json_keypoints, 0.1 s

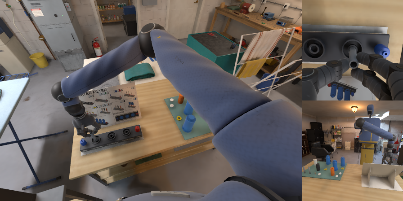R 580 297 142, 0 2 -100, -9 100 2, 5, tips 0 -16 176, 15 16 178, -15 8 177. Head -9 48. Camera 136 -13 878, 66 -11 -74, -16 -99 0
{"arm": {"points": [580.3, 294.5, 262.2, 581.0, 284.8, 141.9, 578.8, 309.8, 142.5], "thumb": [0.0, -16.0, 176.1], "index": [15.2, 15.5, 177.8], "middle": [-15.2, 7.6, 176.8]}, "head": [-0.161, 0.835]}

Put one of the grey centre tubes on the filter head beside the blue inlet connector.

{"arm": {"points": [580.5, 294.6, 262.3, 581.2, 283.8, 142.0, 578.9, 310.8, 142.6], "thumb": [0.0, -18.0, 176.1], "index": [15.2, 17.5, 177.8], "middle": [-15.2, 9.6, 176.8]}, "head": [-0.160, 0.833]}
